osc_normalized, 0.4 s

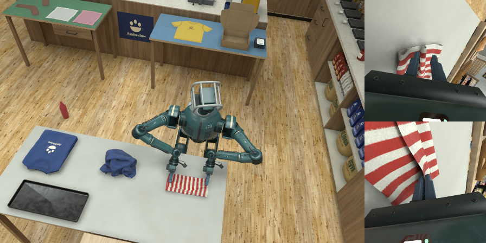R 467 -138 828, 74 0 -67, 67 0 74, 2. L 427 120 837, 71 0 -71, 71 1 71, 26. Base. Camera 1462 -2 2618, -66 -7 -75, -18 98 7

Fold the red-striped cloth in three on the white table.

[0.000, 0.000, 0.000, 0.000, 0.000, 0.000, 1.00, -0.058, 0.013, 0.076, -0.004, 0.162, 0.001, 0.41, 0.000, 0.000, 0.000]
